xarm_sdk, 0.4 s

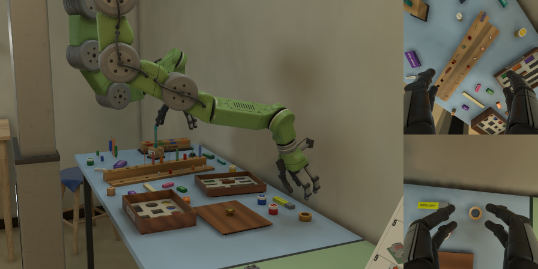R 637 -251 96, 42 5 -91, 13 -99 0, 55, tips 18 -36 146, 18 36 147, -18 36 147, -18 -36 147. L 436 329 209, 0 0 -100, 68 -73 0, 126, tips 18 74 147, 18 -74 147, -18 -74 147, -18 74 147. Base. Camera -194 -1405 572, 38 90 -21, 92 -39 1
right.set_servo_cartesian([636.6, -250.6, 96.4, 180.0, -25.1, 7.5])
right.set_gripper_position(374)
right.move_thumb(18.4, -35.9, 146.4)
right.move_index(18.4, 35.6, 146.7)
right.move_middle(-18.4, 35.6, 146.7)
right.move_ring(-18.4, -35.6, 146.7)
left.set_servo_cartesian([435.7, 329.3, 208.8, 180.0, -0.1, 43.0])
left.set_gripper_position(850)
left.move_thumb(18.4, 74.0, 146.6)
left.move_index(18.4, -74.1, 146.5)
left.move_middle(-18.4, -74.1, 146.5)
left.move_ring(-18.4, 74.1, 146.5)
base.move(0.0, 0.0, 0.0)

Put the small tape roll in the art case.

right.set_servo_cartesian([653.1, -250.4, 76.7, 179.9, -25.1, 7.5])
right.set_gripper_position(377)
right.move_thumb(18.4, -35.4, 146.8)
right.move_index(18.4, 35.9, 146.7)
right.move_middle(-18.4, 35.9, 146.7)
right.move_ring(-18.4, -35.9, 146.7)
left.set_servo_cartesian([437.0, 328.4, 208.5, 180.0, -0.1, 42.9])
